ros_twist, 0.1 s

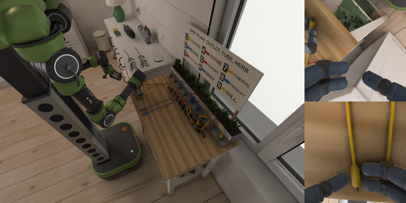R 362 61 767, -7 -1 -100, 20 -98 0, 17, tips 0 -18 129, 12 17 131, -12 17 131. L 271 211 840, 44 -21 -87, -52 73 -44, 17, tips 0 18 130, 12 -17 130, -12 -17 130. Base. Camera 244 -739 1608, 18 62 -77, 92 -38 -9

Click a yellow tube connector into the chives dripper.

right_twist: {linear: {x: -0.006, y: 0.024, z: -0.009}, angular: {x: 0.00, y: 0.00, z: 0.00}}
right_gripper: {position: 0.018}
right_thumb: {thumb_x: 0.000, thumb_y: 0.000, thumb_z: 0.000}
right_index: {index_x: 0.000, index_y: 0.000, index_z: 0.000}
right_middle: {middle_x: 0.000, middle_y: 0.000, middle_z: 0.000}
left_twist: {linear: {x: 0.000, y: 0.000, z: 0.000}, angular: {x: 0.00, y: 0.00, z: 0.00}}
left_gripper: {position: 0.018}
left_thumb: {thumb_x: 0.000, thumb_y: 0.000, thumb_z: 0.000}
left_index: {index_x: 0.000, index_y: 0.000, index_z: 0.000}
left_middle: {middle_x: 0.000, middle_y: 0.000, middle_z: 0.000}
cmd_vel: {linear: {x: 0.000, y: 0.000}, angular: {z: 0.00}}
